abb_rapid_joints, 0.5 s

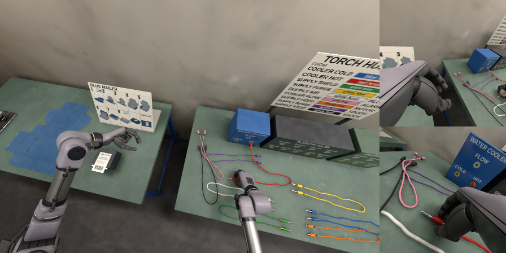R joints -31 2 110 3 -39 11, 301 -271 15, 5 13 -99, 99 -14 3, 21, tips 15 28 124, 22 65 125, 5 65 125, -11 40 66, -27 37 59. L joints 0 42 122 77 -74 27, 422 243 278, -29 -63 -72, -95 27 14, 23, tips 15 -28 124, 22 -66 125, 5 -66 125, -11 -40 66, -27 -38 59. Torso joints 631. Base. Head 0 64. Camera 222 0 873, 44 0 -90, 0 -100 0
T_ROB_R: MoveAbsJ [-31.3,2.2,110.0,2.8,-39.1,10.9], vmax, fine, tool0;
T_ROB_R: g_MoveTo 21.3;
T_ROB_R: Set_thumb [15.4,28.4,124.3];
T_ROB_R: Set_index [22.0,64.5,125.3];
T_ROB_R: Set_middle [5.0,64.8,125.1];
T_ROB_R: Set_ring [-11.3,40.4,66.4];
T_ROB_R: Set_little [-27.0,37.5,59.3];
T_ROB_L: MoveAbsJ [-0.1,42.3,122.3,77.0,-74.2,27.3], vmax, fine, tool0;
T_ROB_L: g_MoveTo 22.8;
T_ROB_L: Set_thumb [15.0,-27.8,124.4];
T_ROB_L: Set_index [22.1,-65.6,125.5];
T_ROB_L: Set_middle [5.0,-65.7,125.4];
T_ROB_L: Set_ring [-11.3,-40.0,66.1];
T_ROB_L: Set_little [-27.1,-37.7,59.2];
Set_torso [631.3];
Set_base [0.0,0.0,0.0];
Set_head [0.0,63.9];

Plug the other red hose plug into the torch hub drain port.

T_ROB_R: MoveAbsJ [-31.4,2.1,109.8,2.8,-39.1,10.9], vmax, fine, tool0;
T_ROB_R: g_MoveTo 12.1;
T_ROB_R: Set_thumb [15.4,30.8,124.4];
T_ROB_R: Set_index [21.7,60.0,125.5];
T_ROB_R: Set_middle [5.0,56.0,125.5];
T_ROB_R: Set_ring [-11.5,40.4,65.8];
T_ROB_R: Set_little [-27.3,37.6,58.6];
T_ROB_L: MoveAbsJ [-0.2,42.4,122.4,77.1,-74.1,27.4], vmax, fine, tool0;
T_ROB_L: g_MoveTo 23.1;
T_ROB_L: Set_thumb [14.9,-27.5,124.4];
T_ROB_L: Set_index [22.5,-65.6,125.5];
T_ROB_L: Set_middle [5.0,-65.8,125.4];
T_ROB_L: Set_ring [-11.4,-40.0,65.6];
T_ROB_L: Set_little [-27.4,-37.8,59.0];
Set_base [-0.1,-0.3,0.0];
Set_head [0.1,63.9];
